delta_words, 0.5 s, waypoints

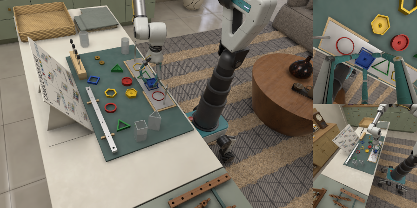R 62 830 936, 1 100 0, -45 0 89, 51, tips 0 -28 198, 28 16 199, -31 17 199. Base. Camera 1664, 7 73 68, 99 -10 0

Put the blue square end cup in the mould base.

R left 1 down 6 near 1 ccw 1 close 15t500512497i476492494m525491493 B500500500
